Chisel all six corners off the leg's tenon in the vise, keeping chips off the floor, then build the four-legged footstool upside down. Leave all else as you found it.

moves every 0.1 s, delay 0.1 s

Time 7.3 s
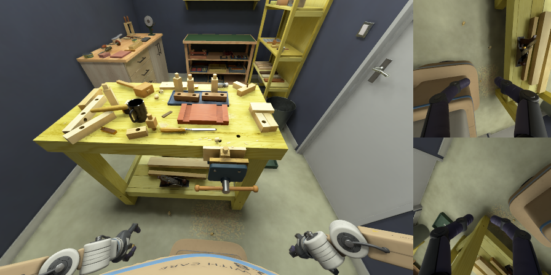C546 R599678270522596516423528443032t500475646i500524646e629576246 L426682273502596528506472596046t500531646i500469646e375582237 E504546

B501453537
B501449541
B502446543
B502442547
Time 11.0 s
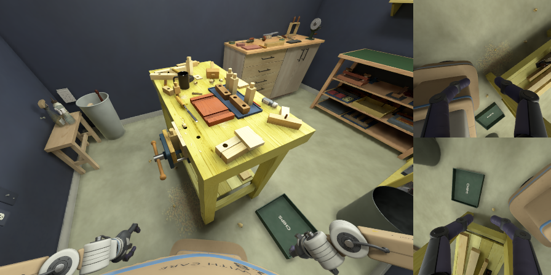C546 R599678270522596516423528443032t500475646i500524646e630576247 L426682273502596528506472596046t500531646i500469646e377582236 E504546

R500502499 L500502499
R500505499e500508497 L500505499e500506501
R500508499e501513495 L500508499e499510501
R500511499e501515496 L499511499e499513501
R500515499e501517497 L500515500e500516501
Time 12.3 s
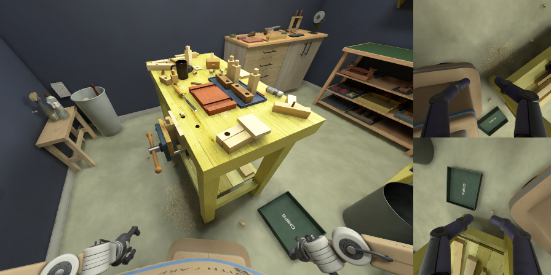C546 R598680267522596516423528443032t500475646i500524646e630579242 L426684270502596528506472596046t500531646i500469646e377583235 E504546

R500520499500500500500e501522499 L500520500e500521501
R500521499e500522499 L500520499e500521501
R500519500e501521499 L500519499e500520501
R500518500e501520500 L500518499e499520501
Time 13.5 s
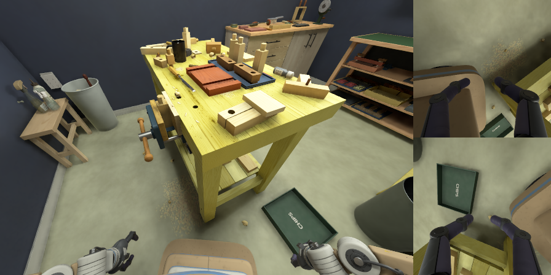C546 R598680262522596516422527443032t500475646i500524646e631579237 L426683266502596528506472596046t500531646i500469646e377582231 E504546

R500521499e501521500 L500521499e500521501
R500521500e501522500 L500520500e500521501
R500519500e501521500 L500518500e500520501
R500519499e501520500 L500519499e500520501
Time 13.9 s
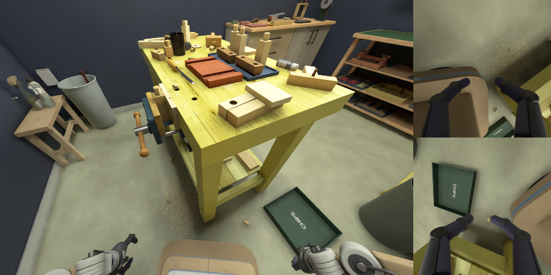C546 R598680260522596516423527443032t500475646i500524646e631579234 L425683263502596527506473596046t500531646i500469646e377582229 E504546

R500518500e501519500 L500518499e500519501
R500517500e501519500 L500518499e500519501
R500517499e501519500 L500518500e500519502
R500518499e501520501 L500518500e500519502
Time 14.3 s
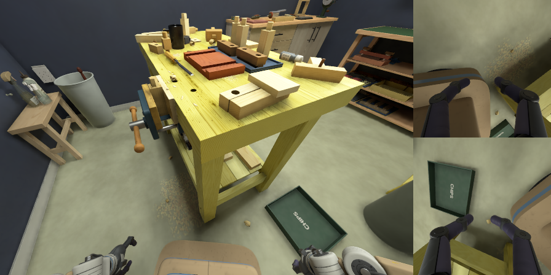C546 R598680258522596516423527443032t500475646i500524646e632579232 L425683261502596527506473596046t500531646i500469646e377582228 E504546

R500520499e501521501 L500519500e500521501
R500520500e501522501 L500520499e500521501
R500520500e501522500 L500520499e500521501
R500520500500500500500e501521500 L500520500e500521501
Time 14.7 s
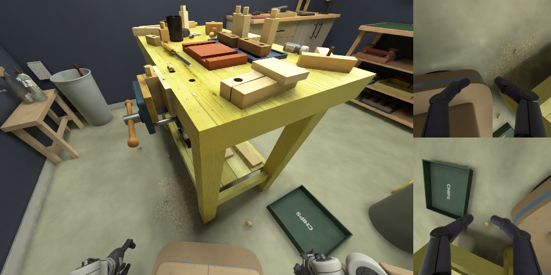C546 R598679255522596516423527443032t500475646i500524646e632579230 L425683258502596527506473596046t500531646i500469646e376582226 E504546

R500519499e501521501 L500519500e500521501
R500521500e501522501 L500521499e501522501
R500520500e501521501 L500521499e501522501
R500519500e501520500 L500520500e501521501
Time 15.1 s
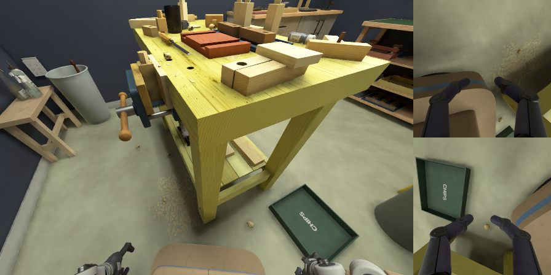C546 R597679252522596515422527443032t500475646i500524646e632578227 L425682256502596527506473596046t500531646i500469646e376581223 E504546

R500519500e501520500 L500519500e500520501
R500519500e501520501 L500519500e500520502
R500517500e502519501 L500517501501500500500e500519502
R500517500e502520500 L500517500e499520501
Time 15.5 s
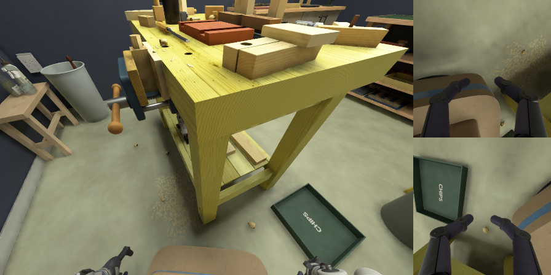C546 R597679250522596516422527443032t500475646i500524646e632578224 L425682253502596527506473596046t500531646i500469646e376581221 E504546

R500514500501500500500e503518500 L500513500e498518501
R500510500e502514500 L500510500e499514501
R500506501e501509499 L500507501e500509500
R500503501e500505499 L500504501e501505500
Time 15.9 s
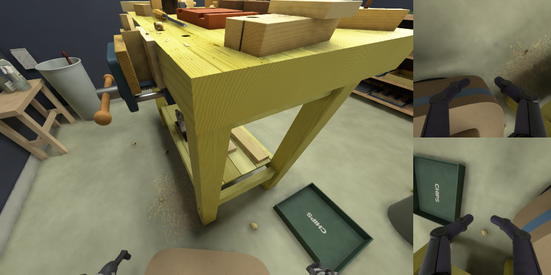C546 R597676247522596516423527443032t500475646i500524646e633576221 L425680250502596527507473596046t500531646i500469646e375579218 E504546

Re499503499
L500500500501500500500
hold
hold
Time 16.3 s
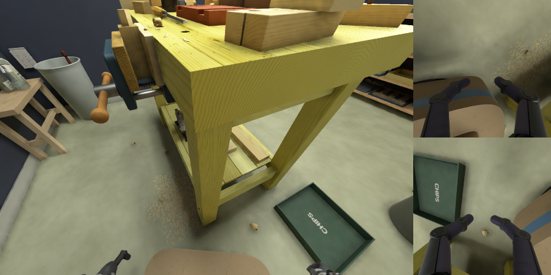C546 R597676247522596516423528443032t500475646i500524646e633576220 L425679250502596528506472596046t500531646i500469646e376580217 E504546

hold
R499504498e499505498 L500503498e500504500
R499512497e499513496 L500511497499500500500e500511500
R500520497e499521496 L500519497e501519500
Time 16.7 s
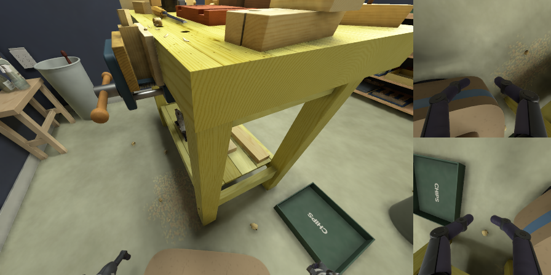C546 R597676246522596516423527443032t500475646i500524646e633577220 L425680250502596528507472596046t500531646i500469646e376580217 E504546

R501524499500500500500e499524497 L500524498e502523499
R500525500e498525497 L500526499e503524499
R500522500e499523498 L499523500e502522499
R500519501e500521499 L500519502e501520500
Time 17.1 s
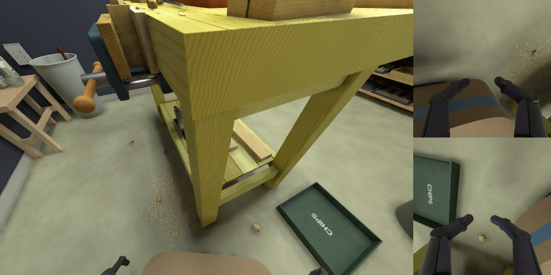C546 R597677242522596516422527443032t500475646i500524646e632577215 L424681245502596527507473596046t500531646i500469646e376580213 E504546

R500513502e502518499 L501513502e499518500
R500505502501500500500e502511499 L500506503501500500500e499511499
Re501503499 L499500502e499503499
R500499500
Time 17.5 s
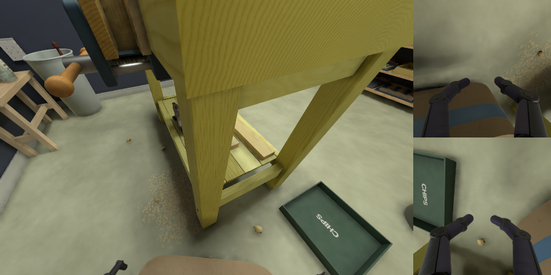C546 R596675239522596516422527443032t500475646i500524646e633576211 L424678243502596527507473596046t500531646i500469646e376578210 E504546

hold
hold
R508502508500501500500
R518506518500502500500
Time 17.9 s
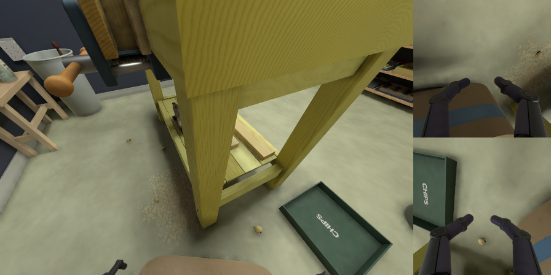C546 R597675240522596516422527443032t500475646i500524646e633576211 L424678243502596528507472596046t500531646i500469646e376578210 E504546

R526508525500504501500
R532509531499505501500
R535510533499506501500
R533510533499505501500
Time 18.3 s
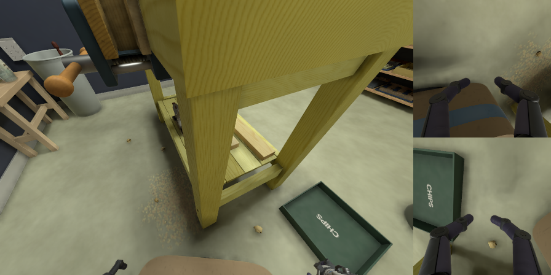C546 R607678250522596515420527447032t500475646i500524647e633576213 L424678243502596528507472596046t500531646i500469646e376578210 E504546

R534510534499505501500
R533511534499505501500
R533513534500505500500
R530514531500505500500
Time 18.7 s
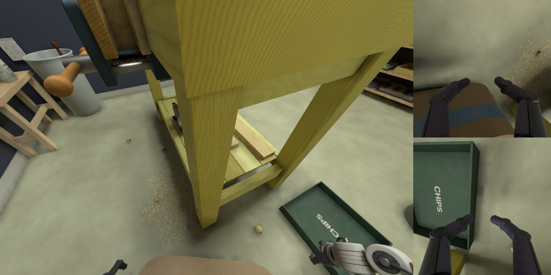C546 R621684265521597512415524453032t500475646i500524647e631578220 L424678243502596528507472596046t500531646i500469646e376578210 E504546

R520517520
R508519508
R502512501
R501503500
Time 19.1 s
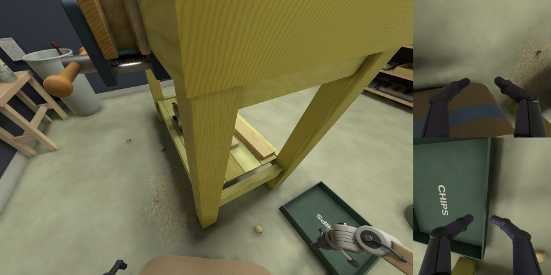C546 R630692274521597510413524457032t500475646i500524647e626583227 L424678243502596528507472596046t500531646i500469646e376578210 E504546

hold
hold
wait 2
R500498499
hold
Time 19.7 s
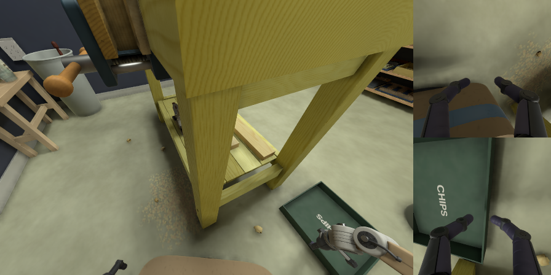C546 R630693274522597511413524457032t500475646i500524647e625584227 L424678243502596528507472596046t500531646i500469646e376578210 E504546

hold
hold
R500504499t500503499i500496499
R500511499t500512496i500484495
R499517498t500505499i500494499
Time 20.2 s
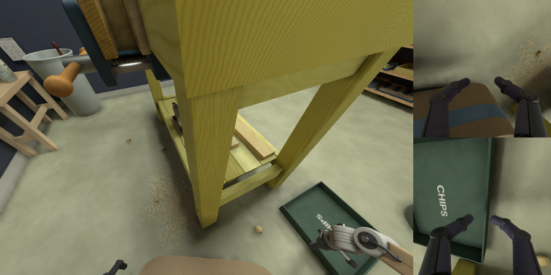C546 R630693273522597511413524457031t500476646i500523646e625584227 L424679243502596528507472596046t500531646i500469646e376578210 E504546

R499521497t500513496i500482494
R499523497t500500501i500499501
R499523498t500508498i500488496
R499520499t500493503i500510504
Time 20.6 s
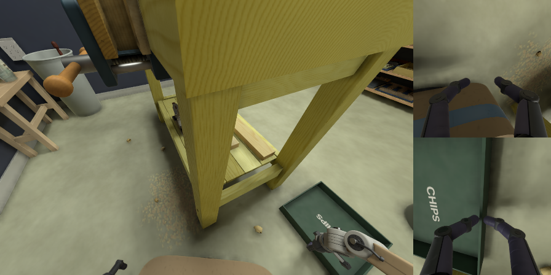C546 R630702273522597511413524457005t500487643i500509642e619590230 L424679243502596528507472596046t500531646i500469646e376578210 E504546

R499514499t500493503
R499509499t500491503i500512504
R500505499t500497501
R500502500t500501500
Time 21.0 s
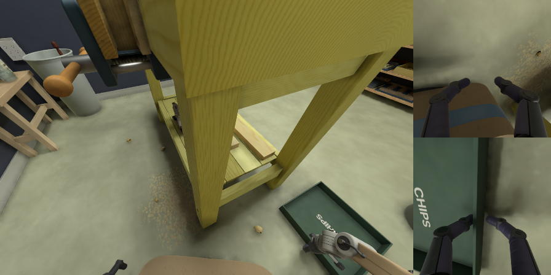C546 R630710272522597511413524457021t500479647i500517646e611594234 L424679243502596528507472596046t500531646i500469646e376578210 E504546

Rt500502499
hold
hold
Rt500505500i500495500
hold
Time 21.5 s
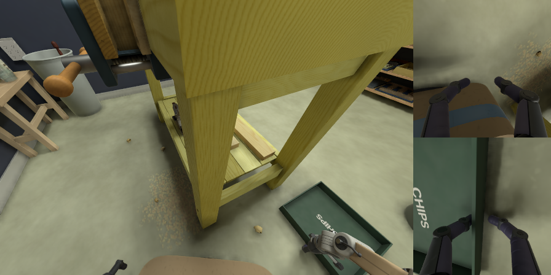C546 R630711272522597511413524457022t500480646i500519646e610594235 L424679243502596528507472596046t500531646i500469646e376578210 E504546

hold
Rt500505500i500495500
Rt500505500i500495500
Rt500501500i500495500
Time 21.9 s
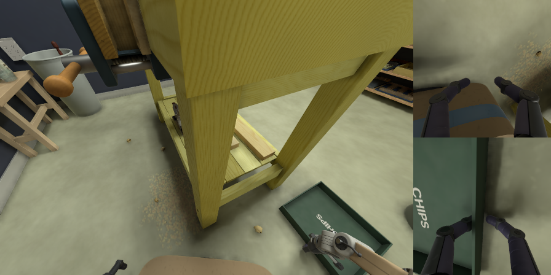C546 R630711272522597511413524457012t500485646i500514647e610594235 L424679243502596528507472596046t500531646i500469646e376578210 E504546

Rt500499500i500495500
Ri500495500
Ri500495500
Rt500504499i500497499
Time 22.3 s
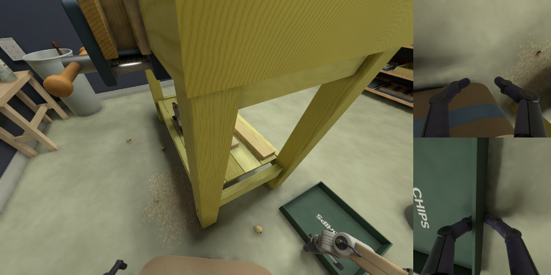C546 R630711272522597511413524457006t500485647i500508647e610594235 L424679243502596528507472596046t500531646i500469646e376578210 E504546

Rt500513495i500485492
Rt500522489i500473482
Rt500527485i500466476
hold
hold
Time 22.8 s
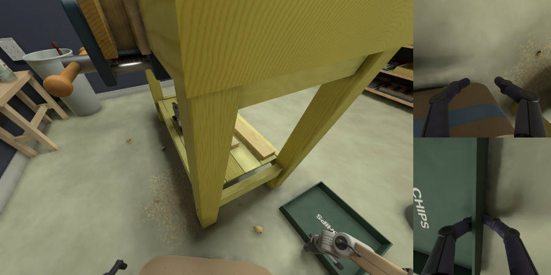C546 R630711272522597511413524457000t500488646i500505645e610594235 L424678243502596528507472596046t500531646i500469646e376578209 E504546

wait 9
R499495500
R499491500
R500488500
R501487500
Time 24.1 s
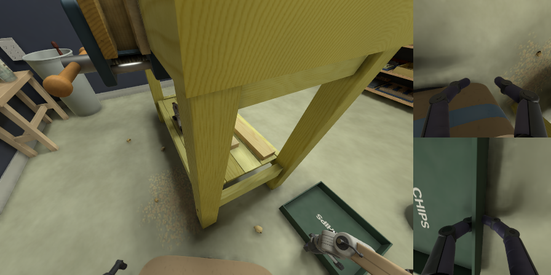C546 R630709272522597511413524457000t500489646i500505645e611594234 L424678243502596528507472596046t500531646i500469646e376578209 E504546

R500488499502500496500
R499488499504500492500
R499491499505500490500
R499494500505500490500i500468479
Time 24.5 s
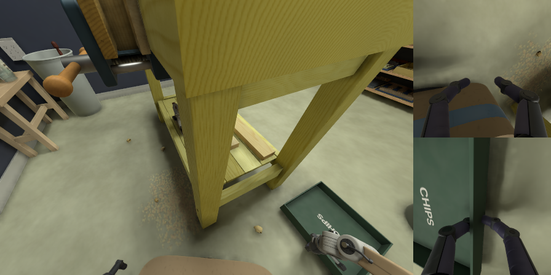C546 R630705272527595513415530457000t500488646i500505645e616592229 L424678243502596528507472596046t500531646i500469646e376578209 E504546

R499495499506500489500
R498494499506500489500
R498494499506501488500t500528483
R499494500507500487500
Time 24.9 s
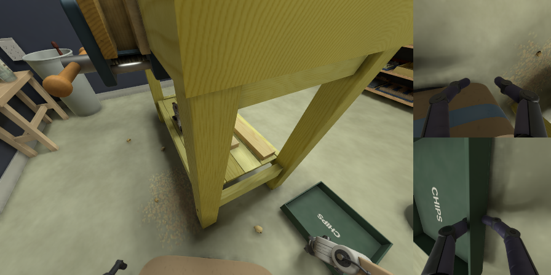C547 R629704272538591519419542460003t500487647i500507645e615593226 L424678243501596528507472596046t500531646i500469646e376578209 E504546

R500494500506500488500
R500494500505500490500
R500495501504500493500
R500496500
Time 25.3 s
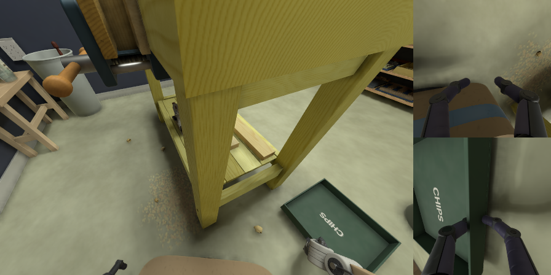C546 R629703272548585523424553462004t500487647i500507645e613595226 L424678243501596528507472596046t500531646i500469646e376578209 E504546

hold
hold
R495496496
R489495492502498496500
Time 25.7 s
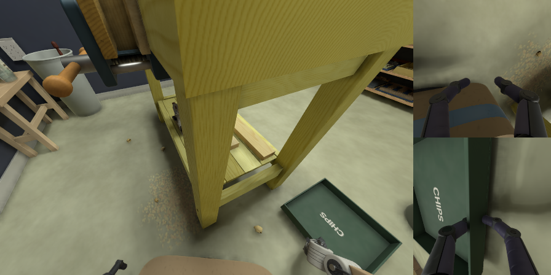C546 R629703272548584524424554463004t500487647i500507645e613595226 L424678243501596528507472596046t500531646i500469646e376578209 E504546

R483495487502497496500
R480494484502497496500
R477493482503497494500
R478493483503497495500
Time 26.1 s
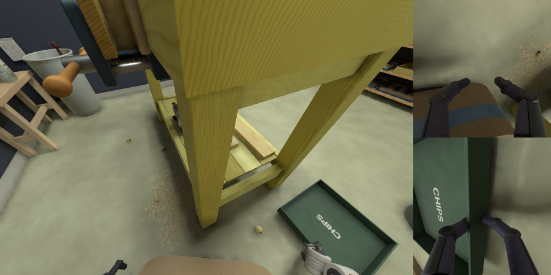C546 R622702267547585525425553460004t500487647i500507645e614595223 L424678243501596528507472596046t500531646i500469646e376578209 E504546

R477493483503497496500
R478494483503497496500i500467480
R478495483502497496500
R478494484502497496500
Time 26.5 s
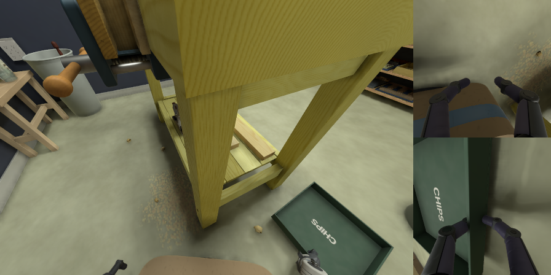C546 R613701260546584528428554457004t500487647i500507645e614595220 L424678243501596528507472596046t500531646i500469646e376578210 E504546

R478494484503497496500
R479495484503497496500
R483496487502497496500
R488496491
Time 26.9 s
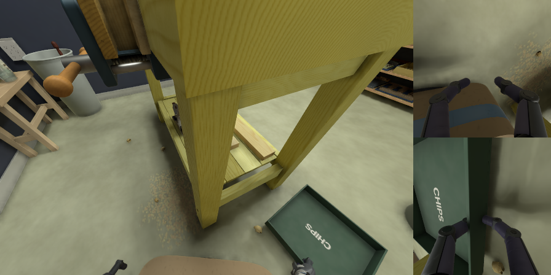C546 R603699253545584530430554453004t500487647i500507645e612596219 L424678243502596528507472596046t500531646i500469646e376578210 E504546

R494497496
R499498498503500496500
hold
R501498500
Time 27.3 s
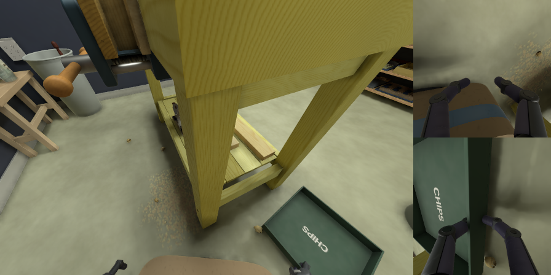C546 R600699250544585530430553452004t500487647i500507645e611597219 L424679243502596528507472596046t500531646i500469646e376578210 E504546

hold
R500497500504500495500
B500501499
B499506495
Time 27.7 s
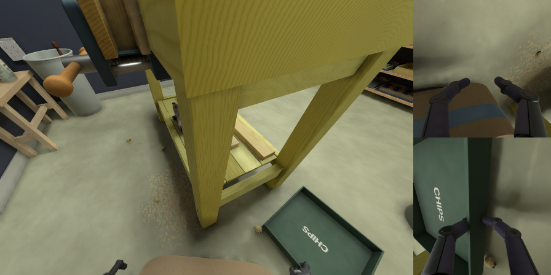C546 R600699250544584530431554452004t500487647i500507645e611597219 L424679243502596528507472596046t500531646i500469646e376578210 E504546

Rt500528482i500467481 B499514489
B499522482
R500498500503500495500 B498529477
R501498500504500495500 B498536471
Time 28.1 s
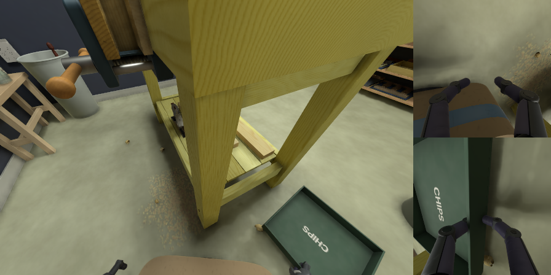C546 R600699250545584531431554452004t500487646i500507645e610597219 L424678243501596528507472596046t500531646i500469646e376578210 E504546

B498541467
B497549461
B497554457
B497558453
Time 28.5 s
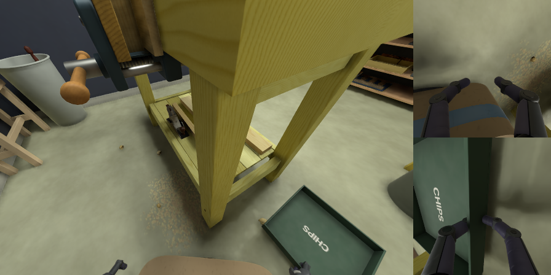C546 R600699251545583532431555453004t500487646i500507645e610597219 L424678243501596528507472596046t500531646i500469646e376578210 E504546

B498563449
B498566447
B498570443
Rt500529482i500468482 B497572442
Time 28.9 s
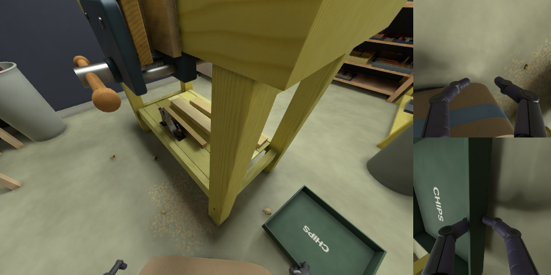C546 R600699251545583532431555453004t500487646i500507645e610597219 L424678243501596528507472596046t500531646i500469646e376578210 E504546

B497572443
B497573441
B498573441
B498571443
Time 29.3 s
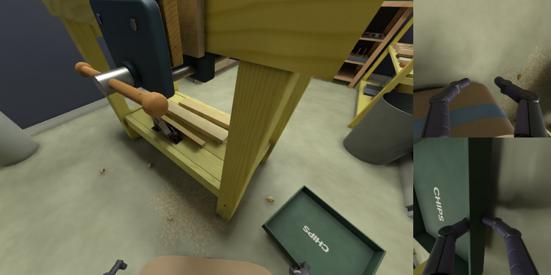C546 R600699251545583532431555453004t500487646i500508645e610598220 L424679243502596528507472596046t500531646i500469646e376578210 E504546

B498569445
B497567446
B497565448
B497560452
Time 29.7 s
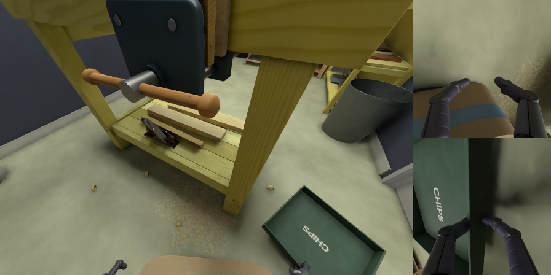C546 R600699251545583532431555453004t500487646i500508645e610598219 L424679243502596528507472596046t500531646i500469646e376578210 E504546

B498556455
B498549460
B498543465
B498536471
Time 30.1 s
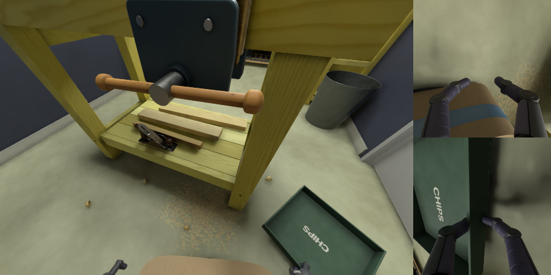C546 R600699250546583532431555453004t500487646i500508645e610598219 L424679243502596528507472596046t500531646i500469646e376578210 E504546

B498531475
B498524481
B499516487
B499508493
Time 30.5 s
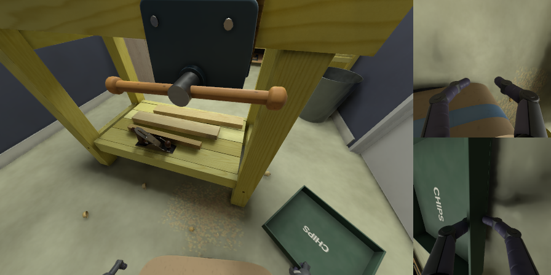C546 R600699250546583532431555453004t500487646i500508645e610597219 L424679243502596528507472596046t500531646i500469646e376578210 E504546

Ri500469483 B499504498
B499507499
B498514497
B496522495
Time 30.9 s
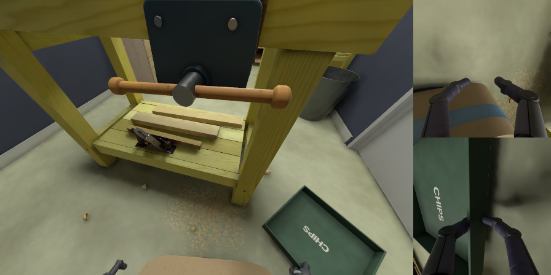C546 R600699251545583532431555453004t500487646i500508645e609597219 L424678243501596528507472596046t500531646i500469646e376578210 E504546

B495531493
B494538491
B493545489
B491551488
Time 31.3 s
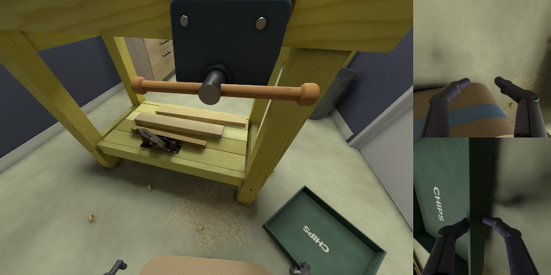C546 R600699250545583532431555453004t500487646i500508645e610597219 L424678243501596528507472596046t500531646i500469646e376578209 E504546

B490557487
B490560486
B490563485
B489569484
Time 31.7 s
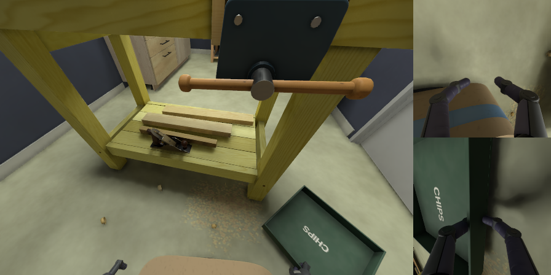C546 R600699251545583532431555453004t500487646i500508645e610597219 L424679243502596528507472596046t500531646i500469646e376578210 E504546

B489571483
B489571483
B489570484
B488571484
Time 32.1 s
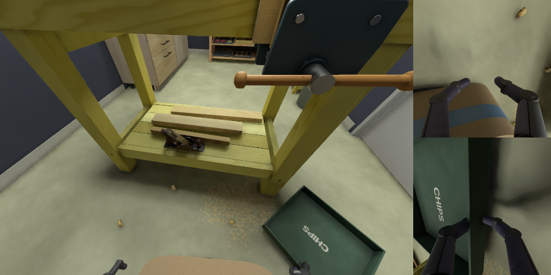C546 R600699250545583532431555453004t500487646i500508645e610598219 L424679243502596528507472596046t500531646i500469646e376578210 E504546

B488570483
B489567484
B490564485
B490559486
